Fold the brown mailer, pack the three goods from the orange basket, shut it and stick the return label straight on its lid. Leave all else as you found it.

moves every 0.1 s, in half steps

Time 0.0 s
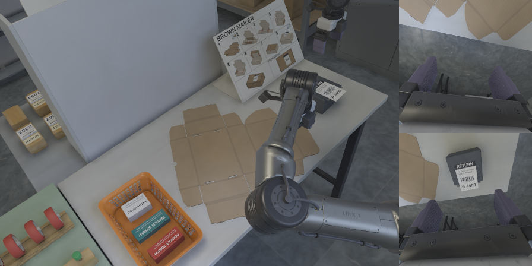C547 R594676509500600500574500567094e673644497 L547684412500600500574500567094e520651335

hold
B500503499
B500512498
B500524496
B501536494
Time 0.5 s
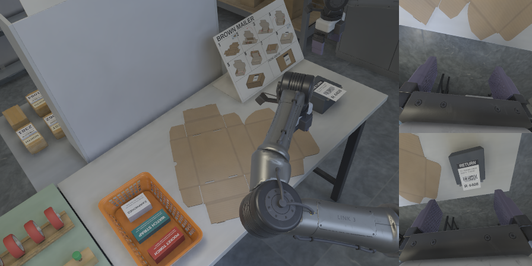C547 R591676506500600500575500567094e671644494 L543685409500600500575500567094e517651333

B501546492
B500555491
B500561490
B499565489
B499567488
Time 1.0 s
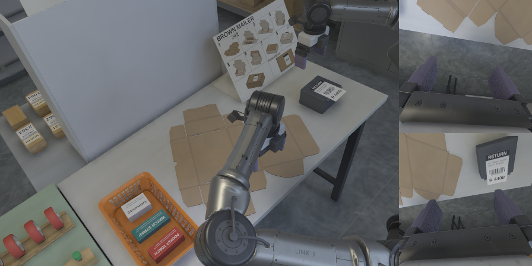C547 R572676487500600500577500564094e653644474 L521684392500600500577500564094e494651319

B499566488
B498563489
B497557490
B497550491
B498541493
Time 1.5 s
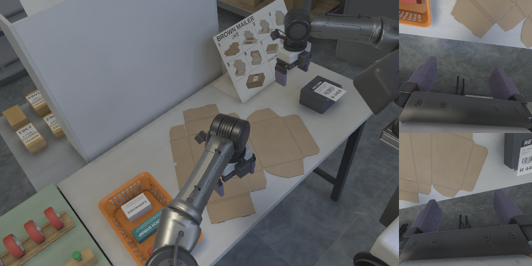C547 R554676468500600500579500561094e634644451 L499684375500600500579500561094e468651303

B498530495
B498519497
hold
hold
hold
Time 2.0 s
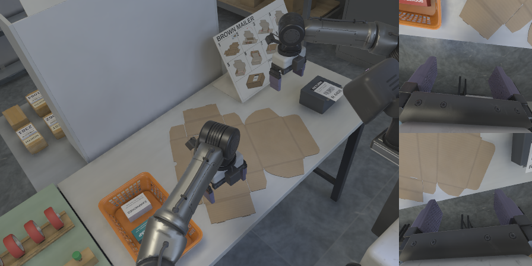C547 R551676464500600500580500560094e629644445 L495684372500600500580500560094e461651298

hold
hold
R494506494 L498502498500502500460 B500500500
R471526484500506500500 L492512505498516500460
R444548472500514500500 L487522511496530502460
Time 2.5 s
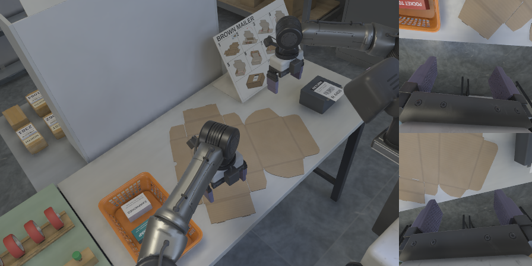C547 R547680463500600500582500558094e627644445 L494686373500600499584501554092e461652299

R429560461500516500500 L483526511496536502500
R427562457500516500500e439516490 L480524507496538502460
R429562459500516500500e437518488 L482526507496538502460
R429562461500516500500e435522487 L483528511496538502460
R429562461500516502500e433526485 L483528511496538502460
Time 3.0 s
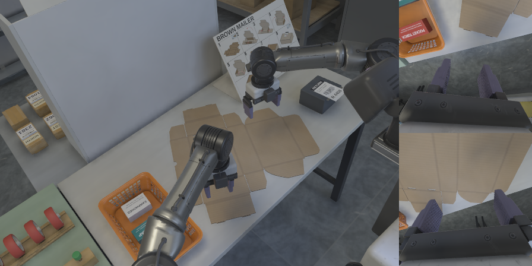C547 R527696452501600500589500545094e610650443 L489693375497600496598504522047e460657302

R427562461500516502500e432528481 L481526511496538502460
R429562461500516500500e430530477 L481526509496538502460
R429562461500516500500 L483526509496538502467
R429562461500516500500 L483526511496536502500
R429562459500516502500 L483526511496536502500
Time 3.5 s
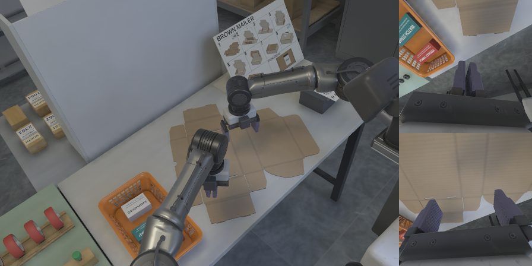C547 R508713442501600500595500531094e591659437 L485700378493600494599506487002e459661305

R429562459500516502500 L481528511496538502500
R431564463500514502500 L483526511496538502500
R446576470502512500500e441548460 L483526511496538502500e501508508
R465586480502508500500e460548471 L483526511496538502500
R483586491e477546486 L483526511496538502500
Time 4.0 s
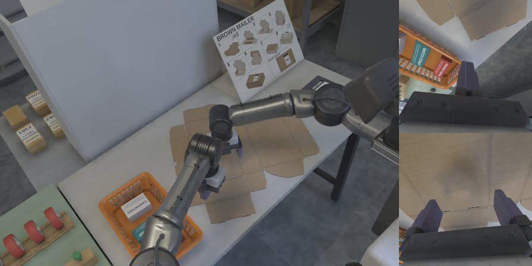C547 R494733434500600500598500520094e575672427 L480707381489599493588506453000e459664307

R494578498 L483526511496538502500
R500558502 L483528511496538502500
R500540500 L481526511496536502500
R500522500 L481526511496536502500
R500524500 L483528511496538502500
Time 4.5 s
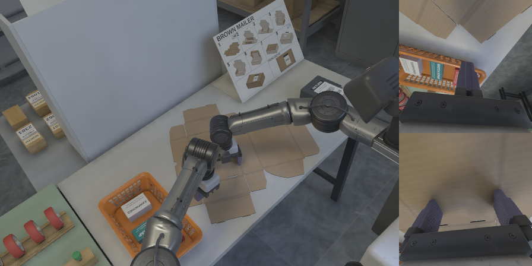C547 R494741434500600500598500520093e574678426 L475714384485599494567505426000e458668309

L483528509496538504500
L483526509496538502500
L481524509496538502500e500506506
L481524511496538502500
L485526509496538502500
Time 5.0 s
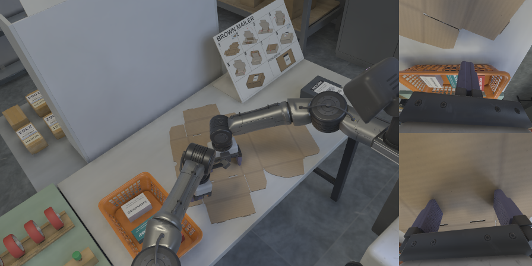C547 R494741434500600500598500520093e574678426 L470721388481598496536503407000e458671310

L486532507496536502500
L488552507498526502500
L490568505498514502500
L496550502
L500518500500502500500
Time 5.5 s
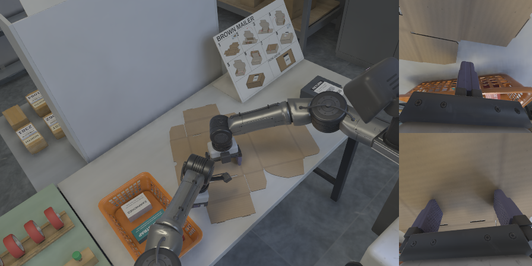C547 R494741434500600500598500520093e573678426 L468734389479598497521502402000e457678312

L500500498
hold
hold
hold
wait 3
R500526502 L498520502
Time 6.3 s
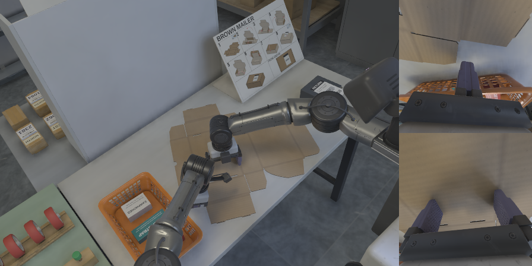C547 R494741434500600500598500520093e574678426 L468734389479598498520502402000e457678311

R500528502 L498540506e501514510
L498542506e501514510
L498526506e500510506
L497514508e503508512
L497504514e503502512
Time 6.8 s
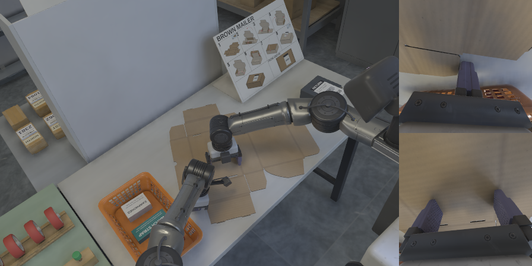C547 R494741434500600500598500520093e573678426 L467741391479598497520501402000e458681314

L497502514e503500510
L497500510
R502528500500500500500 L498490506
L499476510
R502528500 L497462516
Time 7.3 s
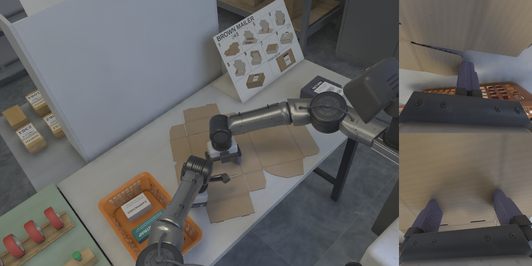C547 R494741434500600500598500520093e573679426 L467738393479598497520501402000e458680315

L498456522
L496454534504500496500
L493456549505500492500
L491470565507500483500
L487490577506500477500
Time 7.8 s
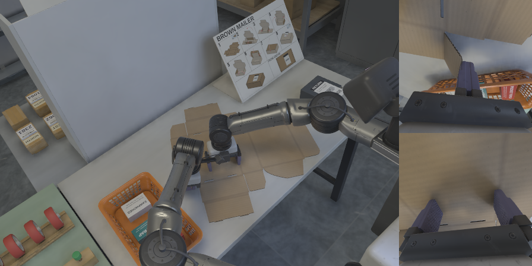C547 R493741434500600500598500519094e573679426 L464727404488599499520501402000e460676321

L488512581506500477500e523518565
L487518575505500482500e529516566
L487536565503498490500
L490552553
L494550534
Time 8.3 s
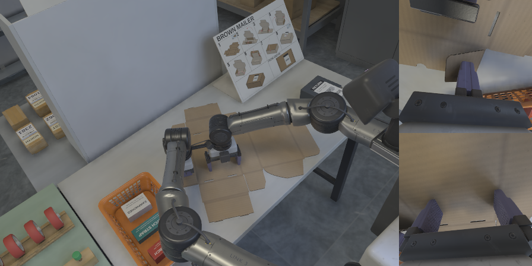C547 R493741434500600500598500519094e573679426 L461736422500600502521502402000e468682339

L499544516
L500526504
hold
hold
L502498496
L503470492
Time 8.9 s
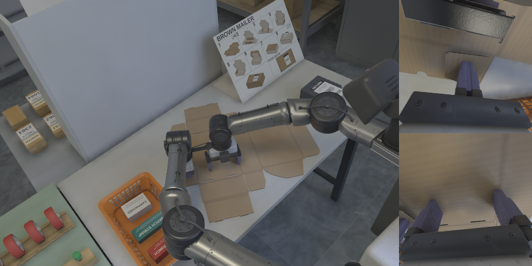C547 R493741434500600500598500519094e573679426 L460740423499600502521502402000e469686341

L505440484500500500534
L506426475e488454475
L508430465
L510444449496500498500
L512460439
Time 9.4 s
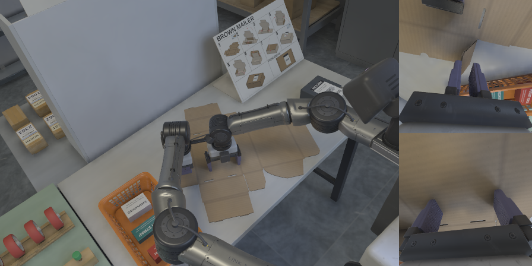C547 R493741434500600500598500519094e573679426 L462723416499600501521502402022e465676334

L509480455
L507494479
hold
hold
hold
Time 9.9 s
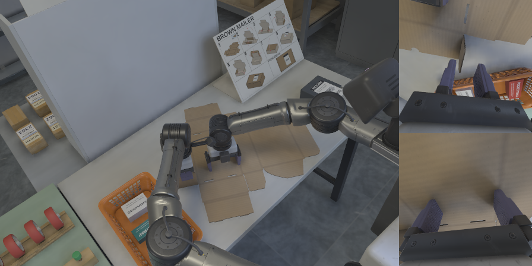C547 R493741434500600500598500519094e573679426 L463720411500600501521501402034e463675329

L502502498
hold
L500514500498502500466
L498536506500504500500
L497550510500504500500
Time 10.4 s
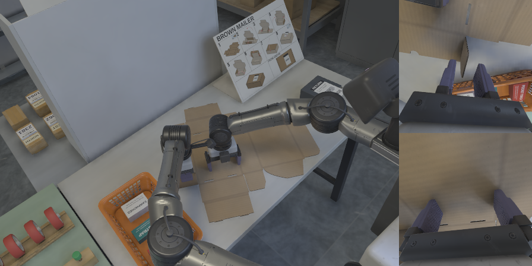C547 R493741434500600500598500519094e573679426 L462724412500600500519500402034e464676330

L499550508
L500536504500502500500
L502520500
R504516498500498500500
R502494500500500500500
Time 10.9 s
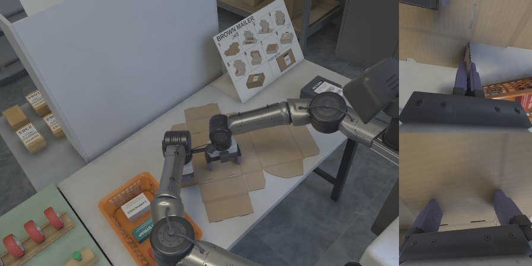C547 R493741434500600500598500519094e573679426 L462730414500600500518500402003e464681332

R502478502500502500500 L507500491500498500500
R500472502 L519500485500492500500e495488490
R511478511500498502460e513474511 L532498478500486500500
R532486522502494502460e534472532 L548496467500480500500
R550488532504492502460e549470545 L565498453500474498500
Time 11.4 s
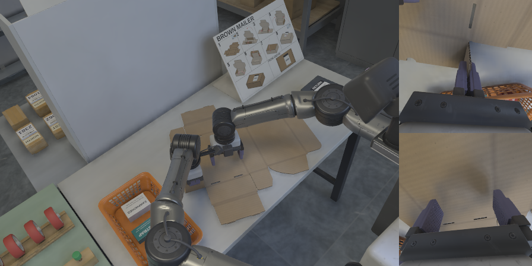C547 R498736438499600501598501521086e577674429 L470730407499600501530501405002e462678327

R557496536504490502460 L582502444500468498500
R555498534504490502460 L590500439498464498500
R553498534502490502460 L592500439498464498500
R551498536502490502460 L592500441500464498500
R553500536504490502460 L594500445500462498500
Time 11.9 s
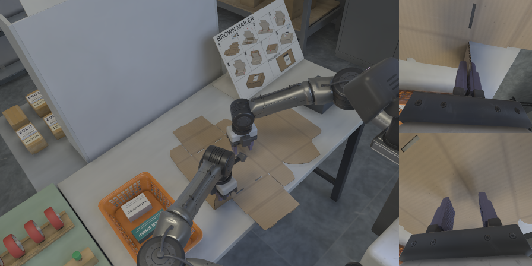C547 R512735447497600504595502530041e591670440 L494730392499600501560501420002e459677318

R553500534504490502460e552486528 L594500447498462498500
R553498534504490502463e550482525 L593502453498462498500
R553498534504492502500 L593500459500462498500
R553498534504492502500 L594500465500462498500
R553498534504490502500 L596500469500464498500e517490545
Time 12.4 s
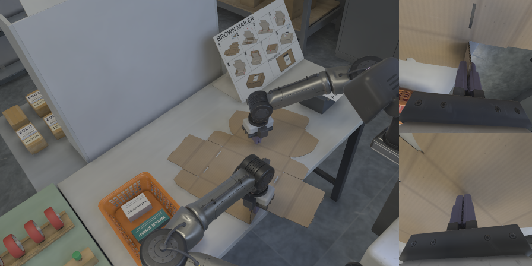C547 R526735456494600508593502538000e606666447 L518730380499600500585501447002e460675322

R553498536504490502500 L596500475500464498500e522488555
R553500536502490502500 L595500483500462498500e529488564
R553500534502490502500 L594500491500462498500
R553498534504490502500 L592500501500464498500
R553498534504492502500 L591500512500464498500
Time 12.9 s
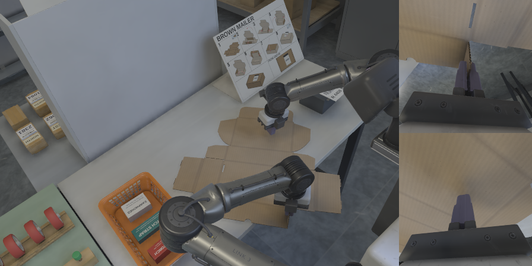C547 R540734465491599511588503547000e621666452 L543730378499600500598501479002e469672340

R553498534504492502500e551496510 L586500524500462498500
R553498534504490502500e551494508 L580500530500462498500
R551498536504490502500e553496506 L573500535500462500500
R551500534504490502500e553502506 L563502536500462500500
R553498534504490502500e554502504 L553500538502464498500
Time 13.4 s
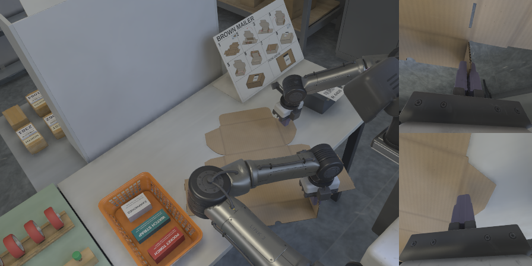C547 R554734475489598514584502554000e635665454 L562730386499600499599501515002e485671359

R553498534504490502500 L545500545502464498500
R553498534504492502500 L542500559500462500500
R553498534504492502500 L544500579500462500500
R540500527502492502500 L545500593502466500500
R521500515 L543500599502470500500
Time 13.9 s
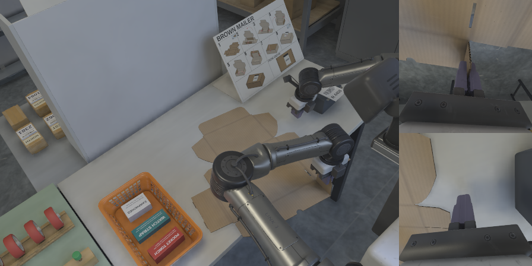C547 R566733483486598515579502561000e648667454 L574730405500600499588501547002e499672370

L539500595502474500500e565504537
L532500586502478500500e565502533
L525500568502484500500
L517504545502490500500
L510504523
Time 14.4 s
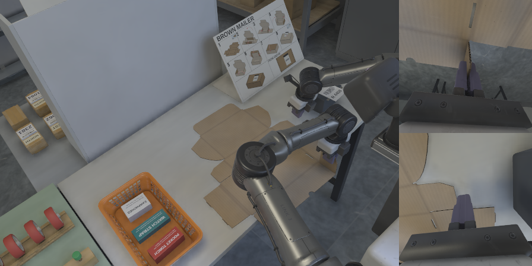C547 R567733483486598515580502561000e649667454 L582730423500600500579500561002e514674378

L503502510
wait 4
L500500500500500500540
L500500500500500500540
L500498500500500500540
L496498504500500500540
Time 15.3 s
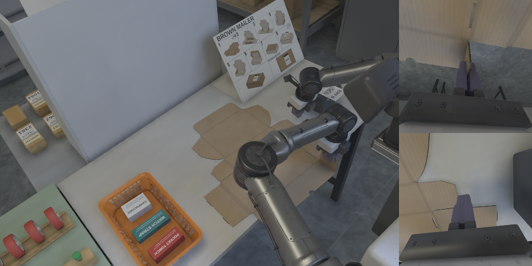C547 R566733483486598515580502561000e649667454 L582730424500600500579500561002e515674378

L481498521500500500540
L465500541500500500540
L456500551500500500540
L451500548500500500540
L433506521500500500540e465502484
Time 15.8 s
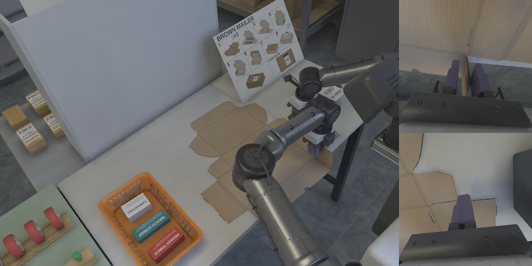C547 R567733483486598515580502561000e649667454 L572730434500600499579500561029e514676378

L411514490502500500540e434498469
L398518475502500500540
L396518473500500500540
L400518475498500500540
L402518475500500502534
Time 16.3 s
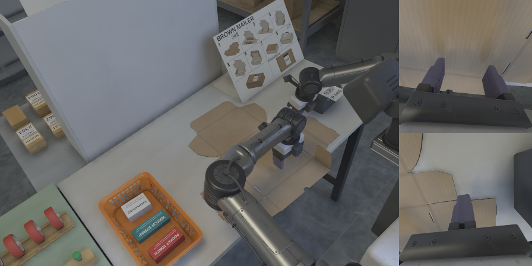C547 R566733483486598515579502561000e649667454 L545735428500600500579500561074e495677368

L400518475e436506450
L404520475e442504450
L435526483e461510465
L469532492e485516487
L494534500498500500500
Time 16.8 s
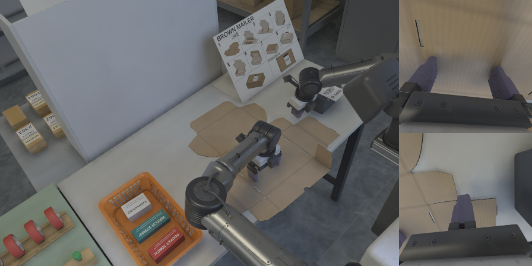C547 R566733482486598515580502561000e649667454 L528741424500600500580500561094e482680358

L502532502
R500500500 L502530500
hold
hold
hold
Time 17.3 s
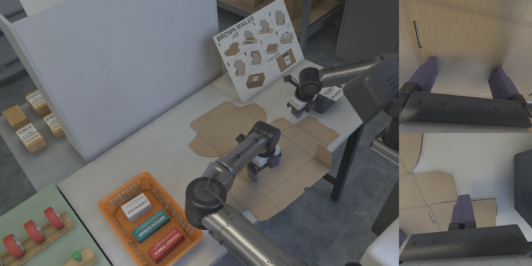C547 R566734483486598515580502561000e649667454 L528741424500600500580500561094e482681358

R485518509
R469536518e456516505
R473540516e460518505
R486530507e480510501
R492516497
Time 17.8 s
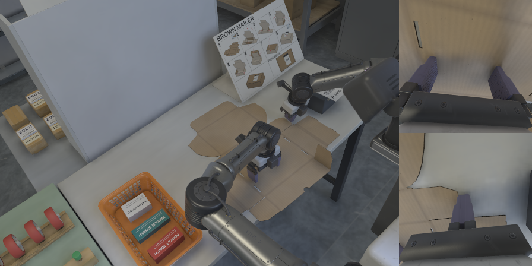C547 R561741485486598515580502561000e642670455 L528741424500600500580500561094e482681358

R489506489
hold
R491500489
R489492489
R487478487
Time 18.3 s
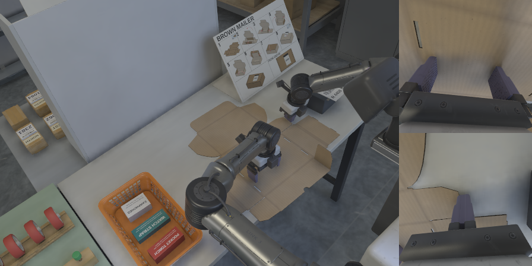C547 R560740485487598516580500560000e641670455 L528741424500600500580500561094e482681358

R483464483 L502530502500500500500
R476456478
R466454470
R455458461
R447472456e461478493 L502530500
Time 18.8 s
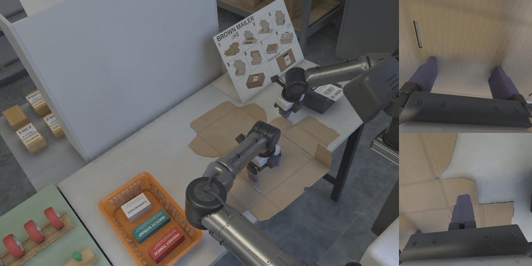C547 R553729479486598516579502561000e638665454 L528741424500600500579500561094e482681358

R449480460500500500540
R445494456500500500540
R443506454500500500540
R451530461500500500540
R466550470500500500540e460520497
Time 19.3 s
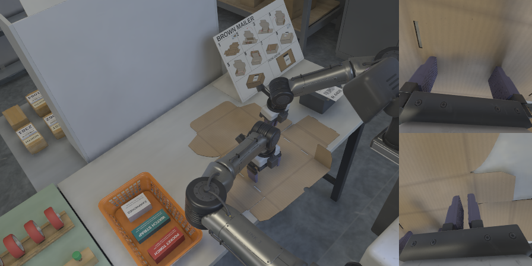C547 R539732469486598516579501561016e624664452 L528741424500600500579500561094e482681358

R485554485500500500540e478522500
R498542496500500502540e488516501
R504524502500500502540e498510502
R504508500500500500540
R502500500500500500540
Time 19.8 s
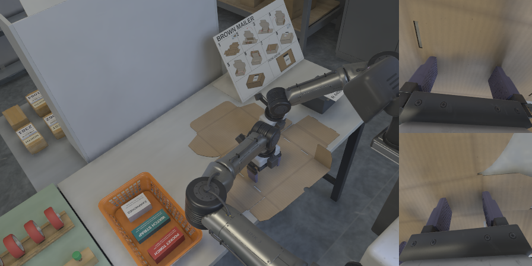C547 R537739467486598516579502561061e621668452 L528741424500600500579500561094e482681358

R504496496500500500537
R518472473
R534450447498500498500 L502524496500500500460
R547460428494500494500 L495496480500500500460
R556490420487500489500e534476500 L485468457500500500460
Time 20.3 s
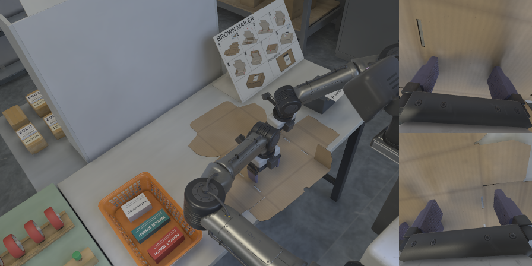C547 R545732456488598513580501561094e627663452 L527740422500600500580500561085e481681357

R560518414483500485500e526488500 L479454427500500500460
R556530420481500483500 L475462408500500500460
R548540436485500485500 L469482402500500500460
R535544457489500489500 L463494404500500498460e448486415
R520546476 L459500403500500498460
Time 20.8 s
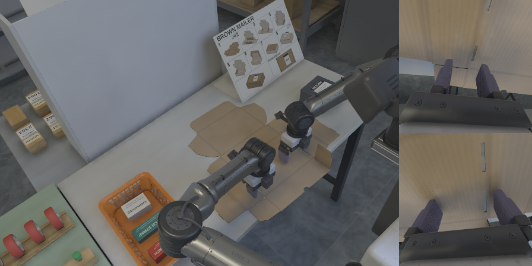C547 R557741440500600501580500560094e632663453 L519734398501600501580499561040e468675338

R505540492496500498500 L457500401500500500460
R500530498 L457500401500500500464
L461502407500500498500
L476502440
L490502475
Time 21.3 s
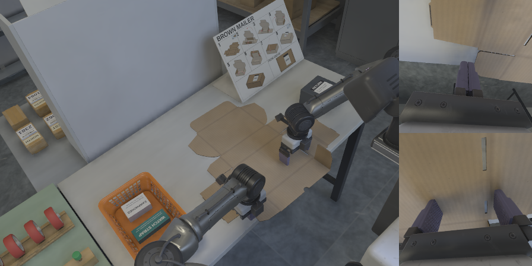C547 R557742440500600500580500560094e632665453 L510734378502600502580498561000e458676315

L498500496
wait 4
L498500496
hold
hold
hold
R501496510502500502460 L511492539500500500540
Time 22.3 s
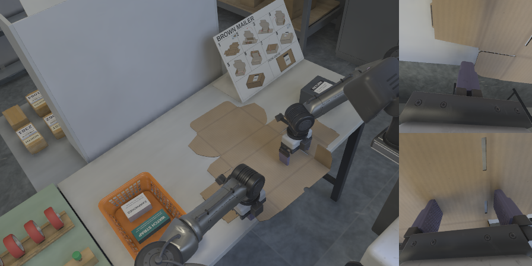C547 R557742440500600500580500560094e632665453 L510734378501600501580498561000e458676314

R502466528502500502460e518480497 L524484583498500500540e526484584
R506452560506500506460 L532478608498500502540e537480600
R510458587509500507500 L532478612500500502540e543484595
R511472595509500507460 L532480606500500500540e546490589
R509476592509500509460 L531482602500500500540
